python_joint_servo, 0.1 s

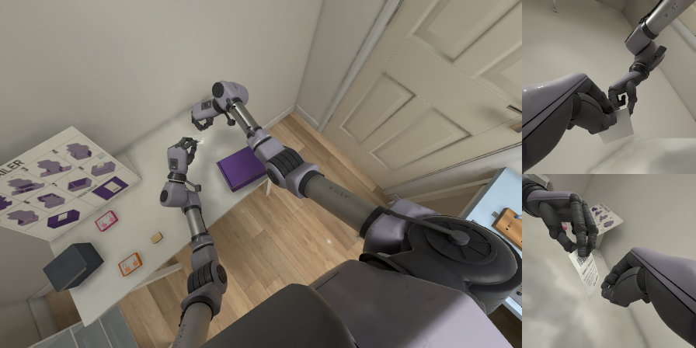R joints 49 -8 51 44 -71 -64, 692 -29 947, 15 31 -94, 39 85 34, 0, tips 15 41 124, 21 51 125, 5 49 125, -12 41 60, -27 39 54. L joints 16 -8 61 -66 43 67, 629 28 965, 62 -65 -44, -43 19 -88, 0, tips 15 -40 123, 21 -50 125, 5 -51 125, -12 -43 56, -28 -40 51. Torso joints 578. Base. Camera 205 -27 1583, 27 -16 -95, -52 -86 0
right.servo_j([0.849, -0.140, 0.890, 0.776, -1.246, -1.124])
right.gripper.move(0.000)
right.move_thumb(0.015, 0.041, 0.124)
right.move_index(0.021, 0.051, 0.125)
right.move_middle(0.005, 0.049, 0.125)
right.move_ring(-0.012, 0.041, 0.060)
right.move_little(-0.027, 0.039, 0.054)
left.servo_j([0.285, -0.134, 1.057, -1.155, 0.745, 1.172])
left.gripper.move(0.000)
left.move_thumb(0.015, -0.040, 0.123)
left.move_index(0.021, -0.050, 0.125)
left.move_middle(0.005, -0.051, 0.125)
left.move_ring(-0.012, -0.043, 0.056)
left.move_little(-0.028, -0.040, 0.051)
torso.move(0.578)
base.move(0.000, 0.000, 0.000)

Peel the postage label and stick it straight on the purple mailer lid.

right.servo_j([0.848, -0.141, 0.891, 0.776, -1.247, -1.123])
right.gripper.move(0.001)
right.move_thumb(0.016, 0.044, 0.123)
right.move_index(0.021, 0.048, 0.124)
right.move_middle(0.005, 0.048, 0.124)
right.move_ring(-0.011, 0.042, 0.060)
left.servo_j([0.314, -0.151, 1.012, -1.161, 0.756, 1.157])
left.move_thumb(0.017, -0.052, 0.119)
left.move_index(0.020, -0.040, 0.121)
left.move_middle(0.005, -0.047, 0.123)
left.move_little(-0.028, -0.041, 0.051)
